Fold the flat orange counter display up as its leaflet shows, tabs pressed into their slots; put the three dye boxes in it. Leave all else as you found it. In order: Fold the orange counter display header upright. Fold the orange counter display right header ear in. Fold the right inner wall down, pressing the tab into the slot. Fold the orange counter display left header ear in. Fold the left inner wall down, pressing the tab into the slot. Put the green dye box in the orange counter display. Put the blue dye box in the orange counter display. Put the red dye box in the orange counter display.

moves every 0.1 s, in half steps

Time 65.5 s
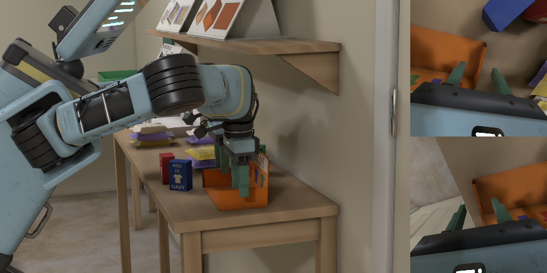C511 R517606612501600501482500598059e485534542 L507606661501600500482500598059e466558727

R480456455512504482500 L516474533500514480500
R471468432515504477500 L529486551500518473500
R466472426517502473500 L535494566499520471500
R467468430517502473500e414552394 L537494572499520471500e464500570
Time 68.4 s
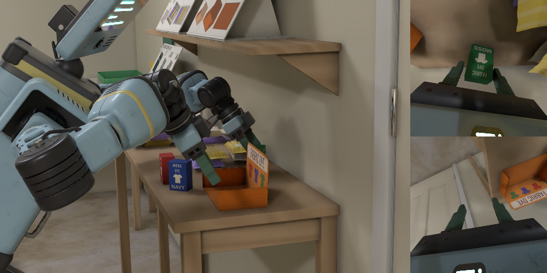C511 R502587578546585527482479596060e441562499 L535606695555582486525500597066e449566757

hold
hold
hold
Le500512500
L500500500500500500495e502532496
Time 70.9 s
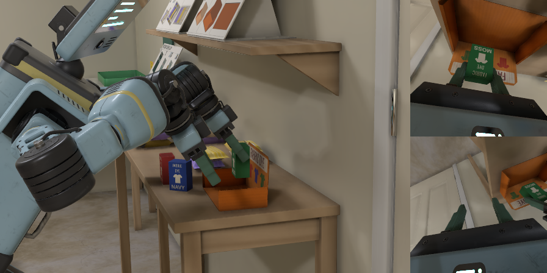C511 R502587579546585527482479596060e441563499 L520591633556582509485500599050e470562698

L520498473499496498500
L508498494
hold
hold
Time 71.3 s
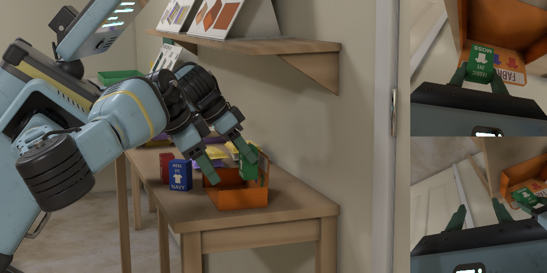C511 R502587579546585527482479596060e441563499 L524591628556582510481500598050e470562694

L500526500
L501550502
L501560502
L501556502
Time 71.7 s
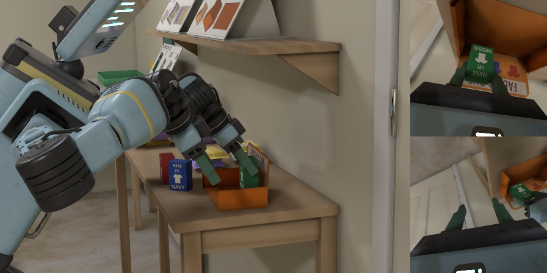C511 R502587579546585527482479596060e441563499 L524600628556582510481500598050e470567694

L500542500
L500522500
L500510500
hold
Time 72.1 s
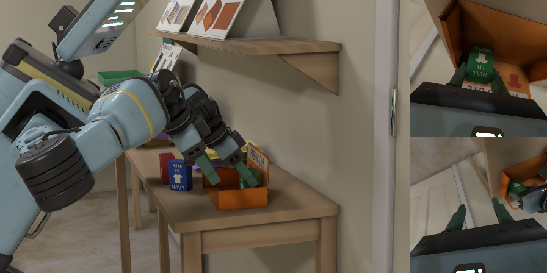C511 R502587578546585527482479596060e441563499 L524605628557582510481500598050e470570695

hold
L500500500500500500500
hold
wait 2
L500500500500500500519
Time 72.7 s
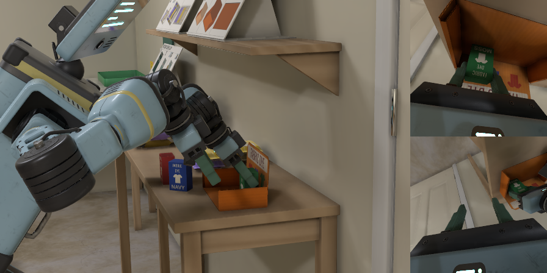C511 R502587578546585527482479596060e441563499 L524605628557582510482500598050e470570695

hold
hold
hold
hold
L474480494
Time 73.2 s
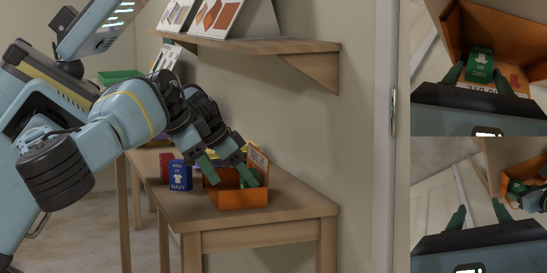C511 R502587578546585527482479596060e441563499 L524605628557582511481500598069e470570695

L441458486501498502500e500474497
L432456495500490503500e502456499
L443472509498478504500e500458497
L451484521496468505500e499460498
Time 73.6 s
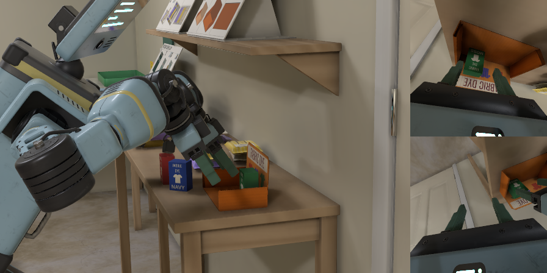C511 R502587578546585527482479596060e441563499 L510597628554583516470501596069e470563695

L451488525495464506500e498454501
L452488529495464506500e498458504
L452490532497464507500e497468507
L451490535497464507500e497466512
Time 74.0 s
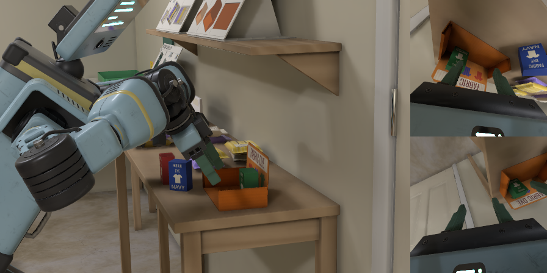C511 R502587579546585527482479596060e441562499 L501595633546585525449502586069e470554696

Re498502501 L452492537495464506500e494456516
L455492540495462506500e492452523
L454496543496462508500e489448523
L452496547496464508500e488452528
